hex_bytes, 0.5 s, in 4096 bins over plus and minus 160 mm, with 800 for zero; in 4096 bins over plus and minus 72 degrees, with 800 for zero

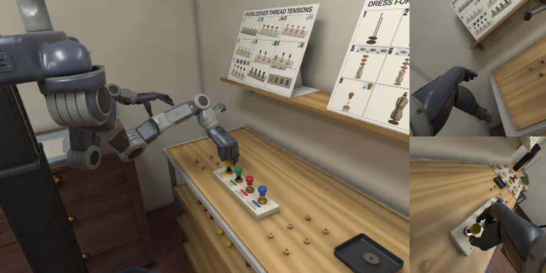R 48 504 890, 0 100 0, 74 0 -67, 22, tips 15 21 124, 15 73 125, 6 43 72, -10 40 62, -22 40 56. L -232 388 1188, 45 87 21, -78 50 -37, 96, tips 15 12 123, 21 -106 124, 4 -106 125, -13 -107 122, -28 -104 102. Base. Camera 589, -3 41 91, 100 8 0

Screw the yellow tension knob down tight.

7FC8017FB8048041DAC528008008008008008008047FF80D8027FC8358097F28218057FD801800800800000800800800800800800800800800800800800800800800800800800
